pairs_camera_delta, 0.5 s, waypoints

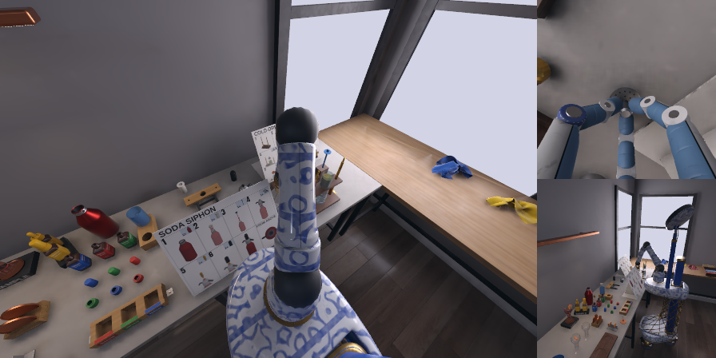R 48 147 892, -6 69 73, -67 51 -54, 9, tips 0 -14 147, 10 6 147, -11 6 147. Base. Camera 789, 0 -67 -75

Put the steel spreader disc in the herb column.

position x=+1 y=-11 z=-10 grip=-9 thumb thumb_x=+0 thumb_y=+7 thumb_z=-3 index index_x=-9 index_y=-5 index_z=-5 middle middle_x=+7 middle_y=-4 middle_z=-4 | base forward=+0 left=+0 turn_left=+0.0
